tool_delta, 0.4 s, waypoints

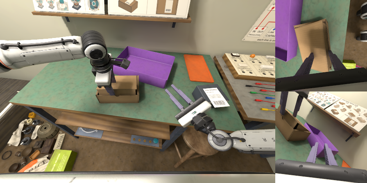R 158 398 326, -42 9 90, 77 -50 40, 24. L -125 410 353, -1 97 24, 1 24 -97, 60. Base. Head 0 52. Camera 516, 0 78 62, 100 0 0

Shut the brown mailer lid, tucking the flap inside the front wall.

R448574427499493443506 L500505512474501500499 B500500500
